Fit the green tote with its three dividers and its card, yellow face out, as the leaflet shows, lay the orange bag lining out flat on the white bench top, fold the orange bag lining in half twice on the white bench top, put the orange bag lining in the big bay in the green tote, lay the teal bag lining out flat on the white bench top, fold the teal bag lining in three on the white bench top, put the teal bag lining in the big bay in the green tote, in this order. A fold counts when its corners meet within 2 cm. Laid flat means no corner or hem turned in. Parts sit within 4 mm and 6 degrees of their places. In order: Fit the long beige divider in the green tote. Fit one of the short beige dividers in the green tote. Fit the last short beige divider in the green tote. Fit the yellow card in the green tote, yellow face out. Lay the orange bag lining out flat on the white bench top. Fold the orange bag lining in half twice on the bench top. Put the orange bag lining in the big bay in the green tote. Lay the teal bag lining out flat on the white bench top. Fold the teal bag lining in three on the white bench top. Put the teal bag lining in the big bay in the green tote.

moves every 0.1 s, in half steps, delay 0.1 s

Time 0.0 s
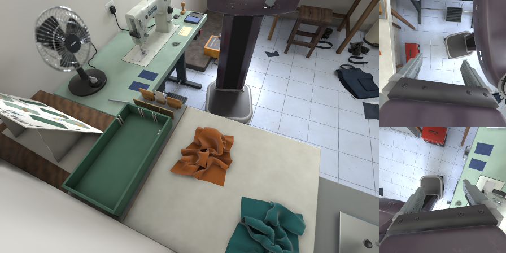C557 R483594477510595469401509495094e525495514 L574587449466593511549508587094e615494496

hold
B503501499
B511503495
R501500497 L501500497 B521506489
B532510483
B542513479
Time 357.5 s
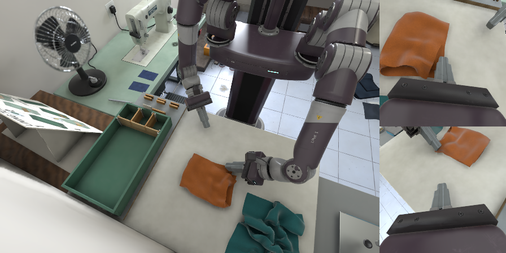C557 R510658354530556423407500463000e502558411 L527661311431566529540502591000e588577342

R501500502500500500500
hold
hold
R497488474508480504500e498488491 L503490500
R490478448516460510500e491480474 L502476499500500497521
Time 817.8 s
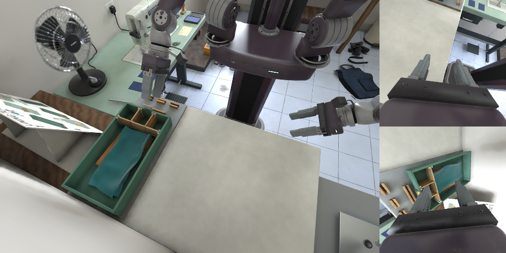C557 R462617355473576441469435431060e514530430 L581637338423562519524500597060e621543363

L501498502
hold
hold
hold
hold
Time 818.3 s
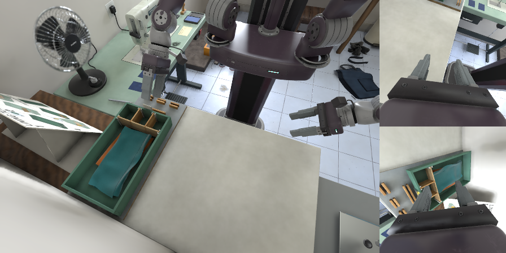C557 R462617355473576441469435431060e514530430 L581637338423562519524500597060e621543364

done
